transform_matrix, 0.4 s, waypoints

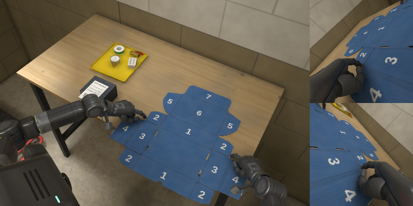R 607 -251 853, 19 15 -97, 74 63 24, 0, tips 33 78 95, 28 110 121, 5 40 64, -10 38 59, -22 38 54. L 575 232 855, 17 -11 -98, -85 49 -20, 0, tips 32 -78 94, 28 -108 121, 6 -40 64, -9 -38 59, -22 -37 55. Base. Camera 5 -254 1870, 54 35 -77, 54 -84 0
right matrix: -0.643 0.743 0.185 0.607 0.766 0.626 0.146 -0.251 -0.008 0.235 -0.972 0.853; gripper: 0.000; thumb: 0.033 0.078 0.095; index: 0.028 0.110 0.121; middle: 0.005 0.040 0.064; ring: -0.010 0.038 0.059; little: -0.022 0.038 0.054
left matrix: -0.502 -0.847 0.172 0.575 -0.865 0.491 -0.107 0.232 0.006 -0.202 -0.979 0.855; gripper: 0.000; thumb: 0.032 -0.078 0.094; index: 0.028 -0.108 0.121; middle: 0.006 -0.040 0.064; ring: -0.009 -0.038 0.059; little: -0.022 -0.037 0.055
base: 0.000 0.000 0.000

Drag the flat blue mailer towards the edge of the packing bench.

right matrix: -0.697 0.700 0.159 0.615 0.717 0.680 0.152 -0.266 -0.002 0.220 -0.975 0.857; thumb: 0.032 0.078 0.095; index: 0.029 0.108 0.122
left matrix: -0.590 -0.792 0.159 0.586 -0.808 0.577 -0.124 0.241 0.006 -0.202 -0.979 0.857; index: 0.030 -0.107 0.122; middle: 0.006 -0.041 0.064; little: -0.022 -0.037 0.056
